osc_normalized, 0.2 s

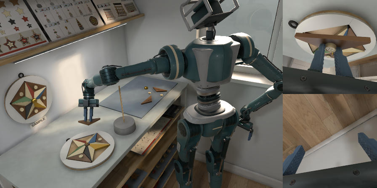R 39 -333 633, 0 2 -100, 95 33 1, 110. L 189 686 972, -48 24 -84, -46 -89 0, 21. Base. Camera -932 663 1700, 84 -24 -48, -31 -95 -8

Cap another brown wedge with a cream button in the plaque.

[0.000, 0.000, 0.000, 0.000, 0.000, 0.000, -1.00, -0.197, 0.170, -0.101, 0.008, -0.004, 0.279, 1.00, 0.000, 0.000, 0.000]
